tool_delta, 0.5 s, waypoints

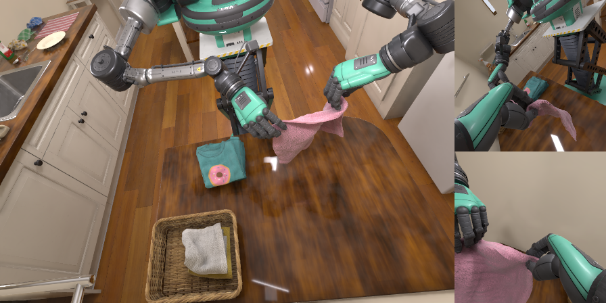R 41 466 371, 59 79 -17, 16 -33 -93, 0, tips 15 48 121, 24 55 125, 4 56 126, -13 49 122, -28 51 109. L 197 446 423, -10 99 4, 95 11 -28, 0, tips 21 -44 122, 22 -59 127, 4 -52 125, -13 -48 122, -27 -50 109. Base. Camera 1556, -17 82 55, 98 20 0

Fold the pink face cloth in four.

R522505473497473495500t505526485i495481491m501489495r500500500l500501500 L503510514500500500500t499470483i497525489m501509495r500500500l500500500 B500500500
